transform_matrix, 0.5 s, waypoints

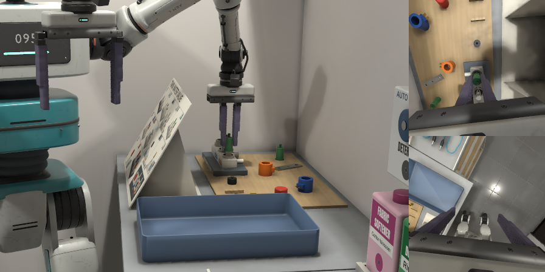R 440 23 332, 0 0 -100, 0 -100 0, 128. L 56 597 101, 0 0 -100, -29 -96 0, 22. Base. Camera 1617 -382 566, -84 48 -24, 49 87 2
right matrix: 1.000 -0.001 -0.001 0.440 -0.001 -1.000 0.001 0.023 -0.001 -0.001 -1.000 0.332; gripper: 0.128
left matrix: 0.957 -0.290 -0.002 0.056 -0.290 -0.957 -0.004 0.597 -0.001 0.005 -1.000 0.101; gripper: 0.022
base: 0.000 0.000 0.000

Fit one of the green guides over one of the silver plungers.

right matrix: 1.000 -0.001 -0.002 0.440 -0.001 -1.000 0.001 0.023 -0.002 -0.001 -1.000 0.332
left matrix: 0.957 -0.291 -0.003 0.056 -0.291 -0.957 -0.001 0.597 -0.003 0.002 -1.000 0.085; gripper: 0.000
